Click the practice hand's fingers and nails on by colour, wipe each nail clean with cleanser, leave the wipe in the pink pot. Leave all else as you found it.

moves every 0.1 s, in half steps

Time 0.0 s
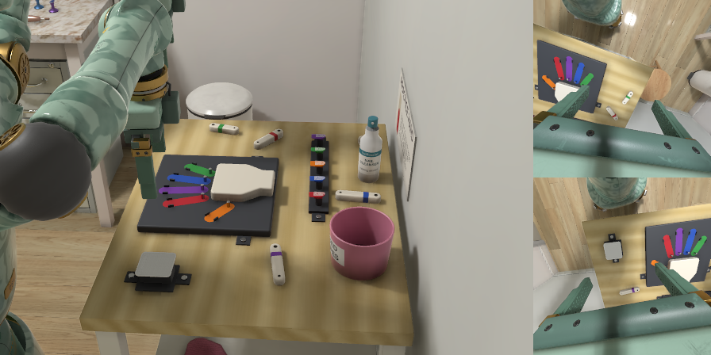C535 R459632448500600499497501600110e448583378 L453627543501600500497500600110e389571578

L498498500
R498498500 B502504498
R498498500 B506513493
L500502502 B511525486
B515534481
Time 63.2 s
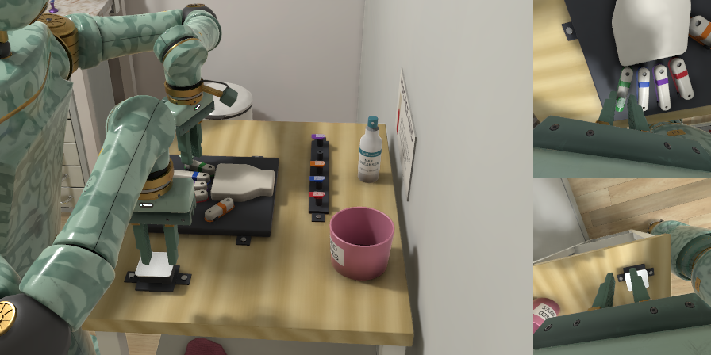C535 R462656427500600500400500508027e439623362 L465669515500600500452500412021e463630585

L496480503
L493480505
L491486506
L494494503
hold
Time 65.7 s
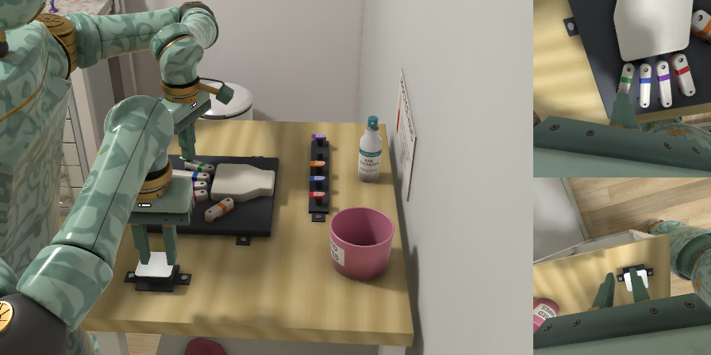C535 R461656427500600500400500508027e439623362 L463668516501600500452500412000e462630586

L506486499
L535474490500492500500
L565472479500486498500
L593484472500480498500
L610494469500476500500
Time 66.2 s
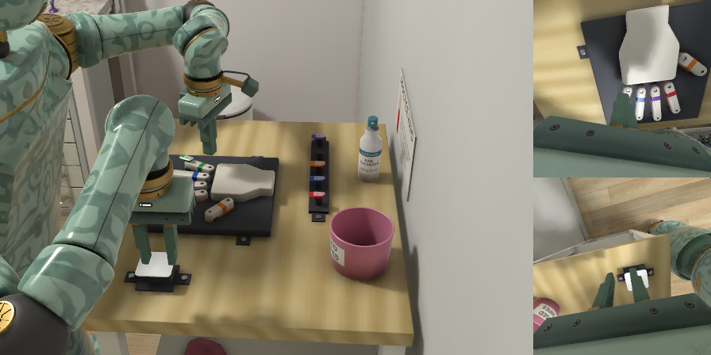C535 R461656427500600500400500508027e439623362 L477664513500600500461500408000e466627581

L616498468500476500500
L618500467500476498528e526512439
L618500467499476496500
L616500468497476496500
L606498469497478496500
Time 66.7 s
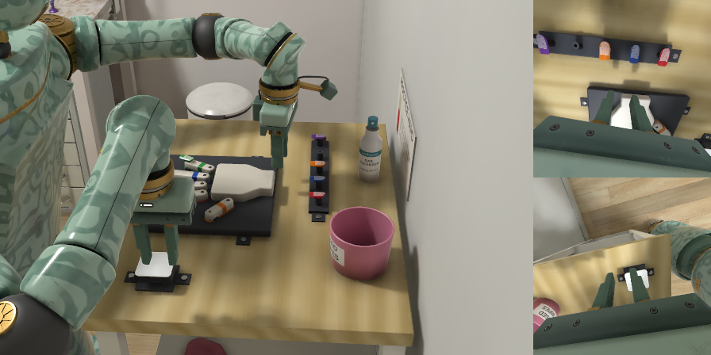C535 R462656427500600500400500508027e440623362 L510664505499600500483500402028e473628564

L595498471499480496500
L570498480499486496500
L542498487500490498500
L521498494
hold
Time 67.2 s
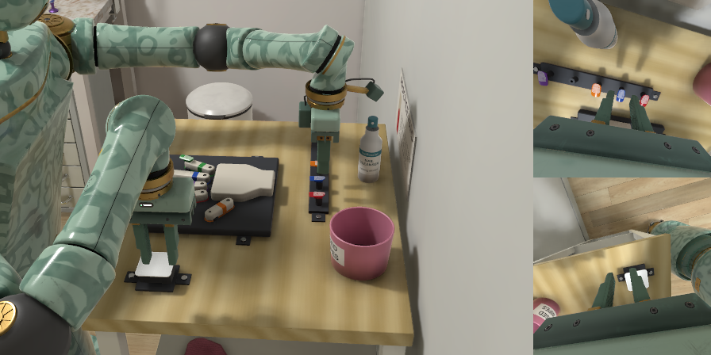C535 R462656427500600500400500508027e440623362 L526664501499600500495500400028e476627549

hold
hold
L498516500
L496534503500502498500
L496536503
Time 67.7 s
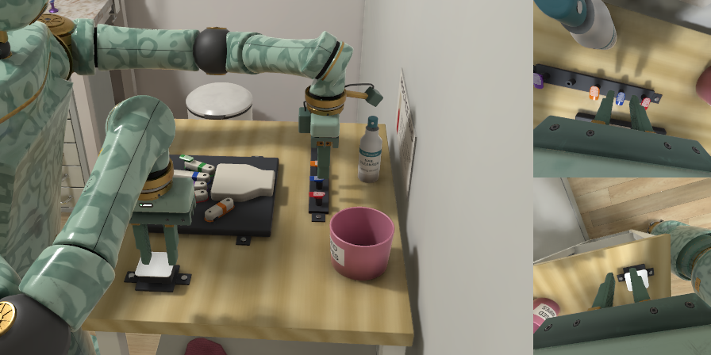C535 R462656427500600500400500508027e439623362 L526668501500600500494500400028e475630550

L498526500
L498514500
hold
hold
L500498500
hold
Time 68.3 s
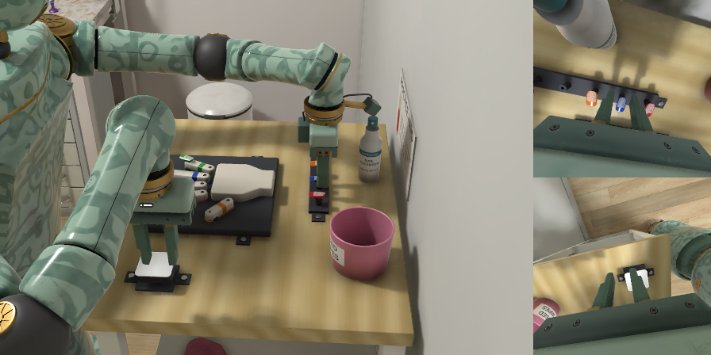C535 R462656427500600500400500508027e439623362 L526672501500600500494500400028e475633550

L500498500500500500482
hold
hold
L498502498
L498498498
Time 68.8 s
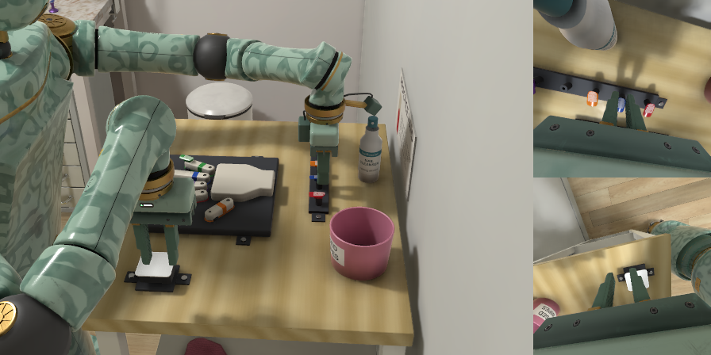C535 R462656427500600500400500508027e440623362 L526672502500600500494500400014e475632550

L498486498500500500496
L494472499500500500504
L478464500
L458464505500498500500
L427476511500496500500
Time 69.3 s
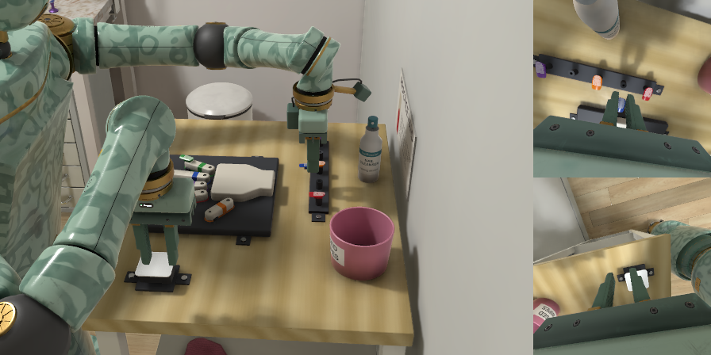C535 R462656427500600500400500508027e439623362 L521665501501600500494500400014e475628554

L399490515500494502500
L385498518501492504500
L383500516501494504500
L383500514500494502500e484492549
L385500516498492502500
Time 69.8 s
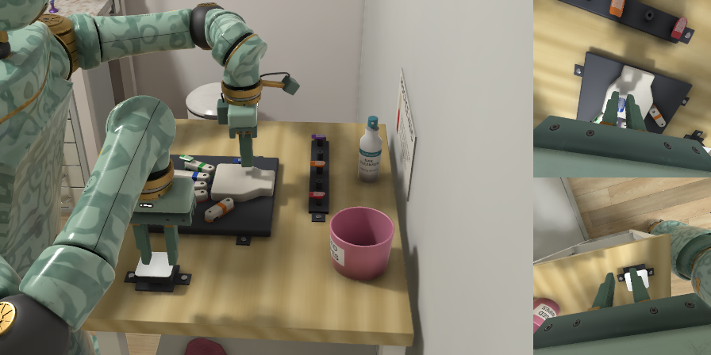C535 R462656427500600500400500508027e439623362 L489663504502600500501500400014e471625571

L385500516501494504500
L385500516501494504500
L395502514500494502500
L411502513500494502500
L437504509
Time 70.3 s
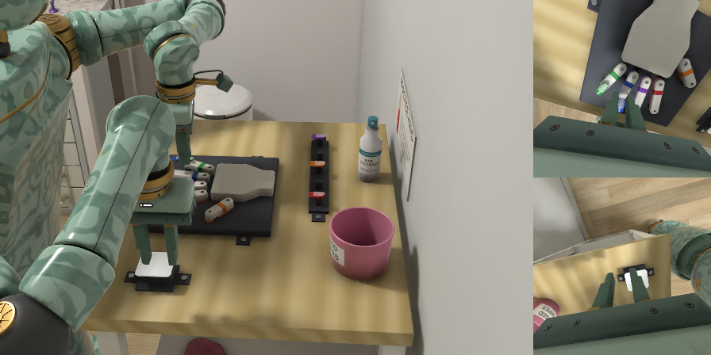C535 R461656427500600500400500508027e439623362 L461664507501600500507500400014e468620578

L460506505
L480504501
L492500501
hold
hold
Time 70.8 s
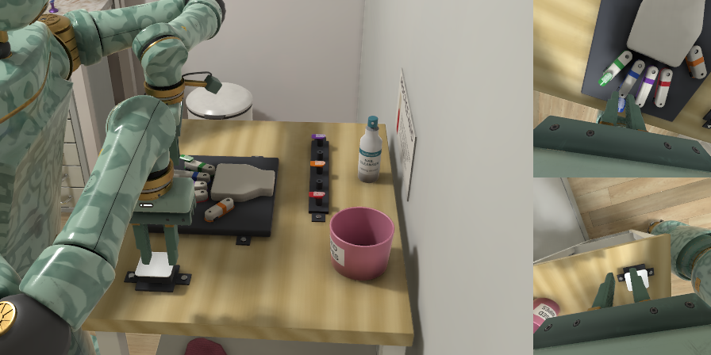C535 R462656427500600500400500508027e439623362 L458665507500600500507500400014e468619578

L500502498506508501500
L502506498514518500500
L504508497520528497500
L502508498522532496500e516492453
L502508498518524497500
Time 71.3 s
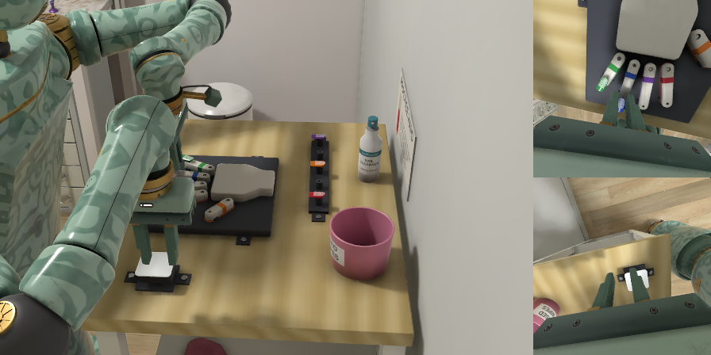C535 R462656427500600500400500508027e439623362 L458666507502599514488514402014e471617570

L500506498512516498500
L498506498506510497500
L496506501
L496506503500500500500
L498504500
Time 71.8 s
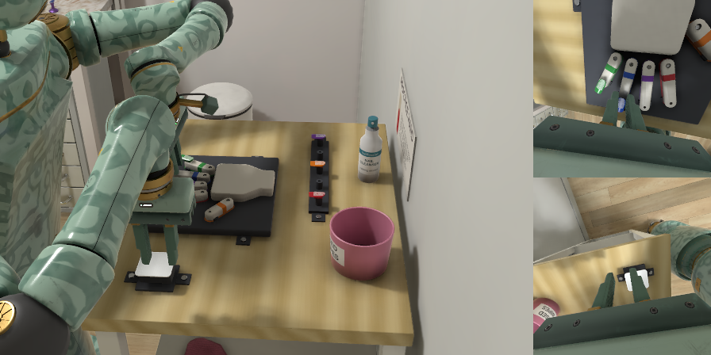C535 R461656427500600500400500508027e439623362 L458668507505598519480519404014e472617566

L498504500
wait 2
L500504500
hold
L500504498
L500506498
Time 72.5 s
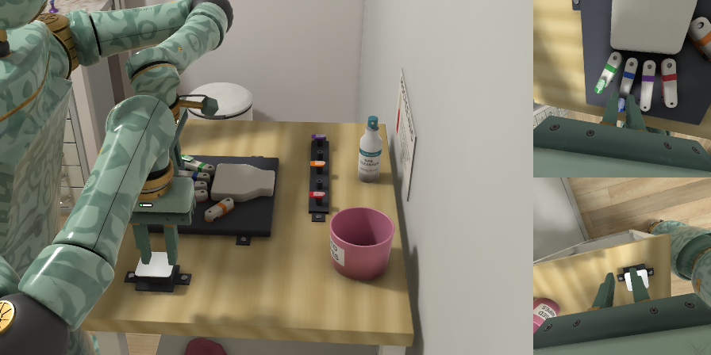C535 R461656427500600500400500508027e439623362 L458669507505598519480520404014e472617566

hold
hold
L500502498
L500500498498500500510
L500500498498500500508
hold
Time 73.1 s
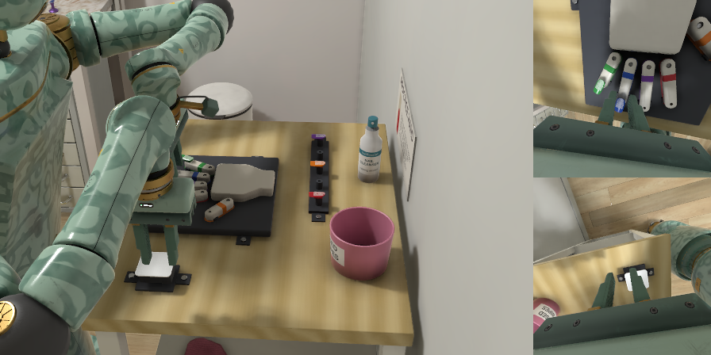C535 R462656427500600500400500508027e439623362 L458669506504598519480519404022e472618566

hold
hold
L498496500494500501500
L500494498488500502500
L497492496486500502500
L497492496485500505500
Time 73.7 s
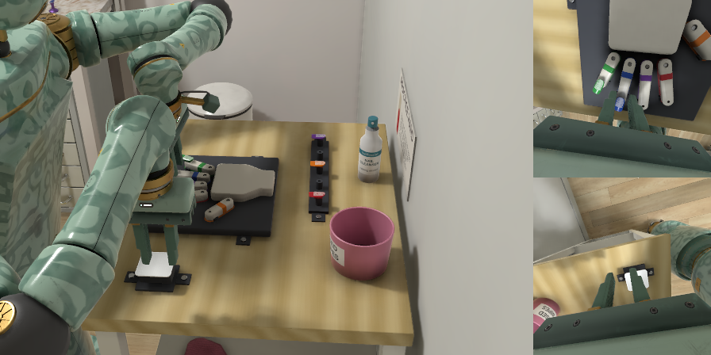C535 R462656427500600500400500508027e439623362 L458668506503599512480512403022e471620569

L497492496485500505500
L496492499485500505500
L492488503489500504500
L490488510
L493492507
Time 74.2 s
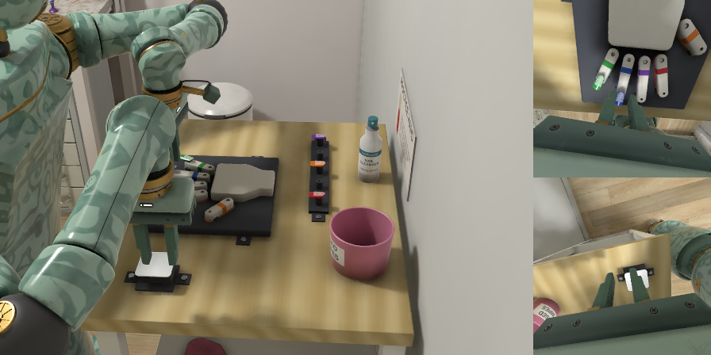C535 R462656427500600500400500508027e439623362 L456666507500600500479500402022e468623576

hold
hold
L498500500500500500478
hold
hold
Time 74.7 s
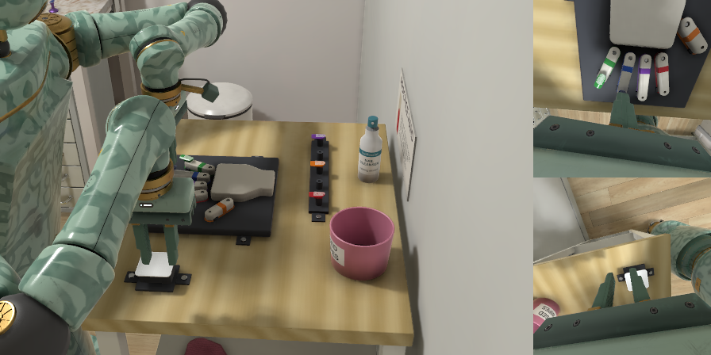C535 R462656427500600500400500508027e439623362 L456665507500600500480500402000e468623576

hold
L500500500
L500506500
L500512500
L498516500
L498516500
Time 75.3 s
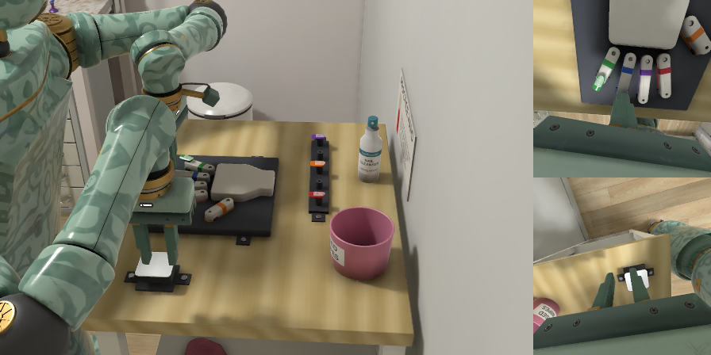C535 R461656427500600500400500508027e439623362 L456668507500600500480500402000e468625576

L498518500
L498520500
L498520500
L498524500
L498526500
L498528500
L498530500
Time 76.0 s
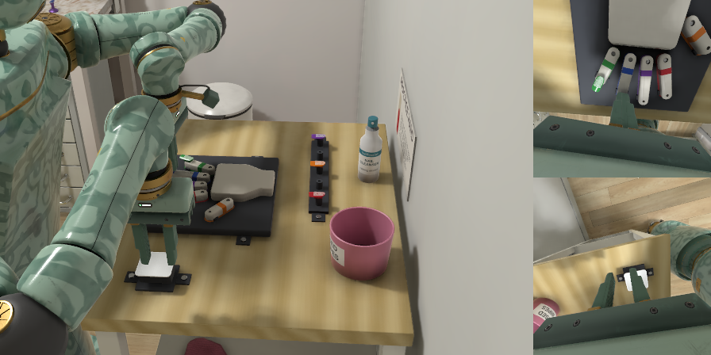C535 R461656427500600500400500508027e439623362 L456668507501600500480501402000e468626576

L498532500498500502500
hold
hold
L498508500
L503488504e500492502
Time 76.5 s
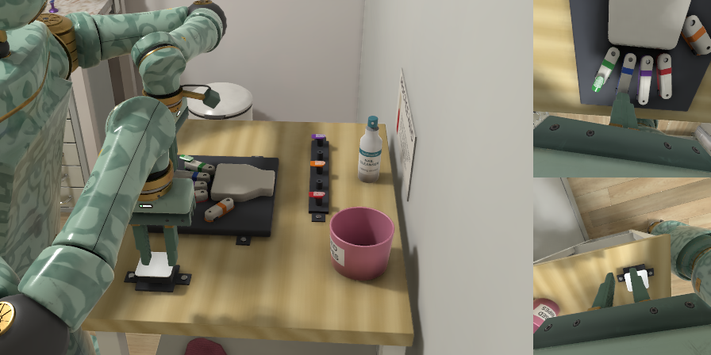C535 R462656427500600500400500508027e439623362 L457668507500600500479500402000e468626577

L531474515500498500500e493490517
L565472525500496498500e483492531
L591484535500494498500e480504536
L606494540500492500500e481516532
L613500543500492500500
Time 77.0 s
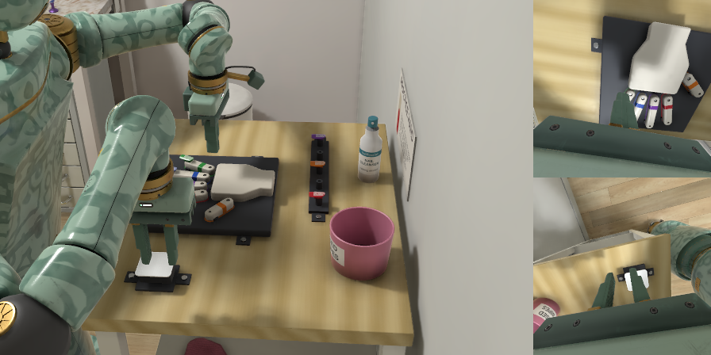C535 R462656427500600500400500508027e439623362 L479664516499600500485499401000e464626584

L613500545500494498500
L613500545502494498500
L615500543502492498528
L615500543500492498500
L615498543499494496500
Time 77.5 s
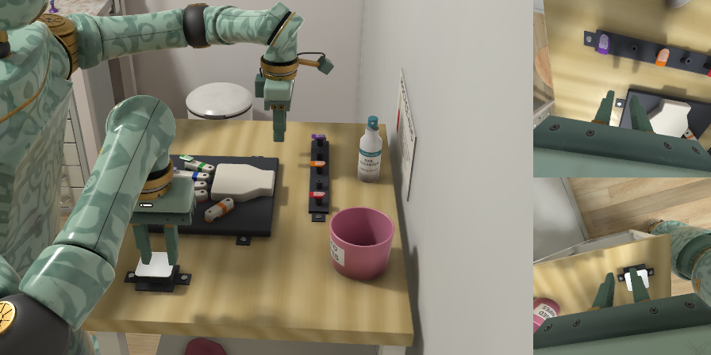C535 R462656427500600500400500508027e439623362 L510664530499600499491499400028e464629583

L604498541501494496500
L591498533502494498500
L567498525
L544500517e511510472
L521498506500498498500
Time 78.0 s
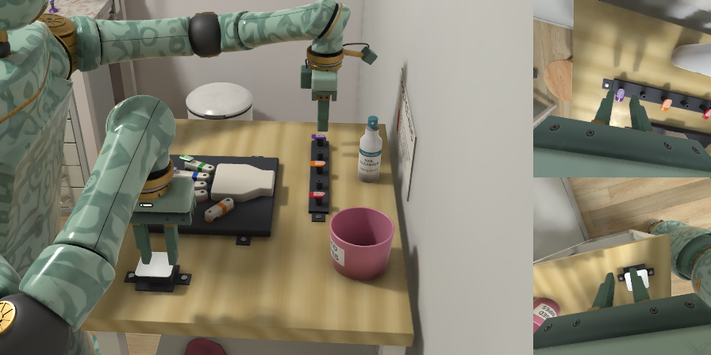C535 R462656427500600500400500508027e439623362 L528665538499600500494500400028e469630574

L506498499
hold
hold
L498516502500502498500
L499532504
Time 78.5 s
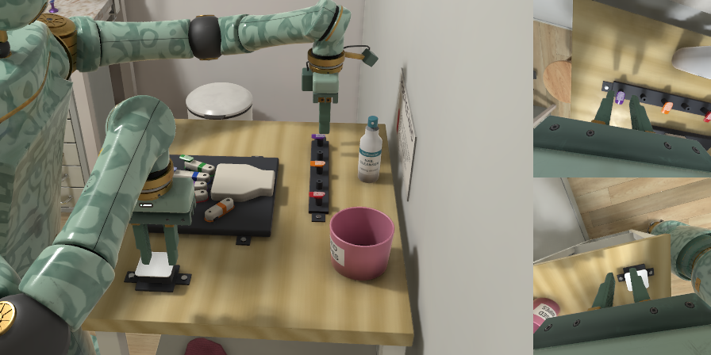C535 R461656427500600500400500508027e439623362 L528667538500600500494500400028e469632573

L498534502
L498526500500502500500
L498514500
hold
hold
hold
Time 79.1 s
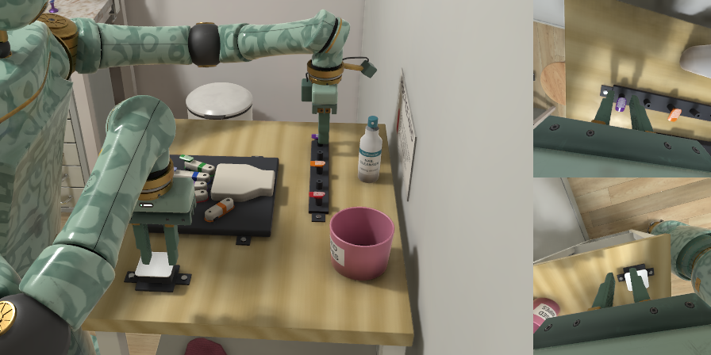C535 R462656427500600500400500508027e439623362 L528672539500600500493500400028e468636574

L498498500500500500482
hold
hold
hold
L500492500500500500495
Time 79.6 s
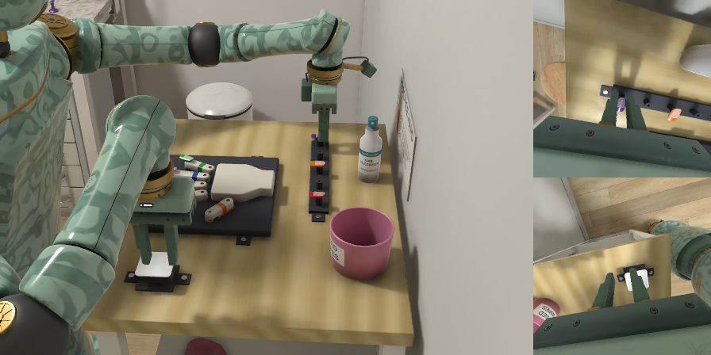C535 R462656427500600500400500508027e439623362 L528672539500600500493500400015e468636574

L498478500502500500504
L487466494
L469462483500502500500
L442472469498504500500
L416484458500506500500
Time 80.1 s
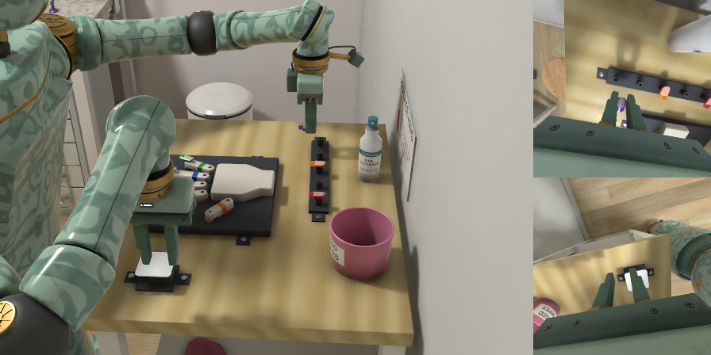C535 R462656427500600500400500508027e439623362 L519664533501600500491500400015e467631577

L400494448500508502500
L395500445498508502500
L393502445498508502500
L393500445499508504500
L393500443498508502500
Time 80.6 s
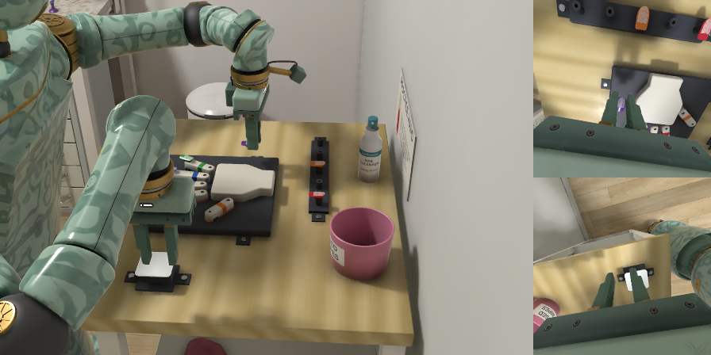C535 R462656427500600500400500508027e439623362 L492664517501600500484500401015e465628582

L393500443500508502500e513492480
L393500445500508502500
L395500445498508502500
L400500448498506502500
L408500451500506502500
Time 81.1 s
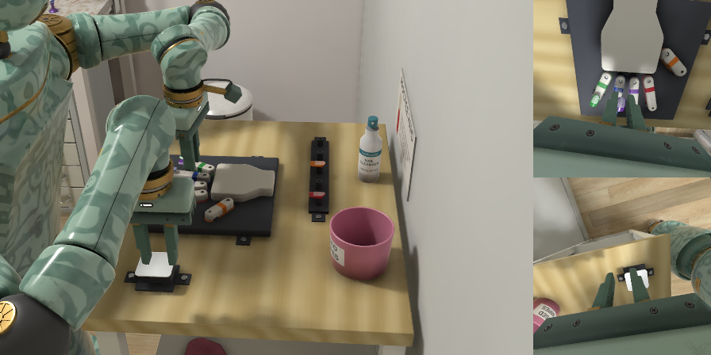C535 R461656427500600500400500508027e440623362 L464664502501600500477501403015e470624573

L428502462500506502500
L451506474
L471506485
hold
L496498499
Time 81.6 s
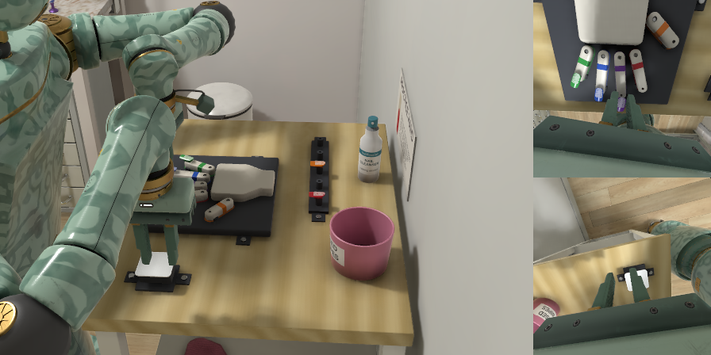C535 R462656427500600500400500508027e440623362 L455665496500600500475500403015e473622564

L498498500
hold
L500504500
L502514500500502500500
L500518500
L496514501
